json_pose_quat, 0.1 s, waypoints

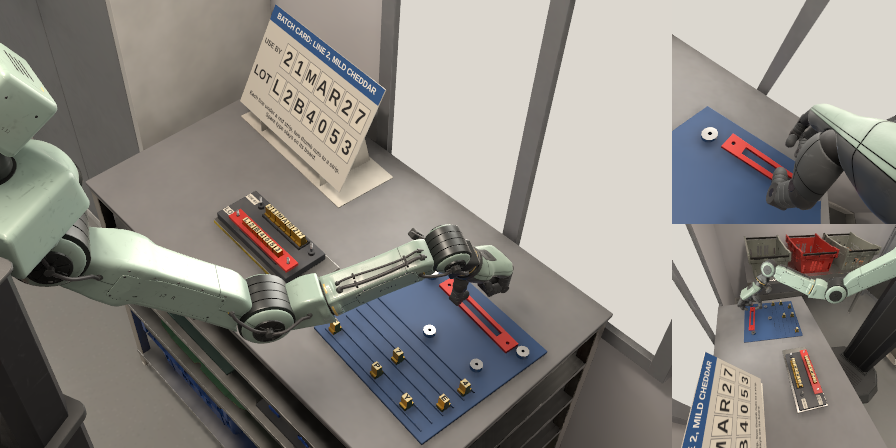R 595 -543 864, -1 1 -100, 86 -51 -1, 24, tips 22 26 129, 23 86 130, 8 53 90, -13 48 80. Camera -517 -743 2249, 62 28 -73, 42 -91 0
{"arm": {"position": [0.595, -0.543, 0.864], "rotation": [0.007, -0.868, -0.496, 0.004], "gripper": 0.024, "thumb": [0.022, 0.026, 0.129], "index": [0.023, 0.086, 0.130], "middle": [0.008, 0.053, 0.090], "ring": [-0.013, 0.048, 0.080]}}

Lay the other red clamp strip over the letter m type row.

{"arm": {"position": [0.597, -0.553, 0.850], "rotation": [-0.006, -0.862, -0.507, 0.022], "gripper": 0.023, "thumb": [0.022, 0.027, 0.128], "middle": [0.008, 0.053, 0.089]}}
